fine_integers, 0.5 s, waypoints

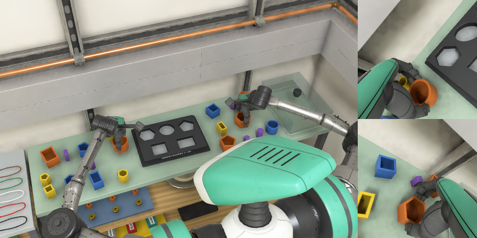R 611 -261 854, 0 0 -100, 97 -24 0, 49, tips 15 13 124, 24 78 125, 6 78 125, -10 42 56, -22 41 51. L 651 205 865, 0 0 -100, -94 35 0, 48, tips 15 -13 124, 24 -76 125, 6 -77 125, -10 -40 62, -21 -39 56. Base. Camera -303 346 1975, 64 -24 -73, -36 -93 0
61105,-26067,85387,-24720,-19366,29,4916,1534,1345,12426,2383,7755,12533,630,7768,12523,-986,4187,5614,-2169,4097,5117,65106,20476,86533,17841,-25821,29,4795,1490,-1328,12429,2371,-7572,12525,646,-7674,12496,-965,-3991,6176,-2060,-3923,5563,0,0,0

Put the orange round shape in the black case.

61099,-26089,85389,-24686,-19382,34,3415,1623,2854,12228,2353,6933,12444,610,7066,12403,-998,4207,5599,-2097,4019,5182,65164,11079,89436,17812,-25786,-82,3314,1736,-4722,11613,2173,-5859,12188,619,-5937,12000,-961,-4079,5747,-2094,-4028,5259,1,2,0
